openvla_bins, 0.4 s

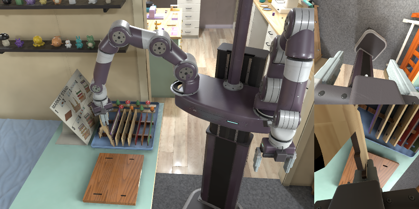R -263 90 1338, 4 81 59, 88 -31 36, 6. L 402 222 933, 4 81 59, -100 -2 9, 94. Base. Camera 1054, -4 -81 -59

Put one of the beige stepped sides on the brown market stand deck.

137 176 81 125 84 96 0 128 128 128 128 128 128 255 128 128 128
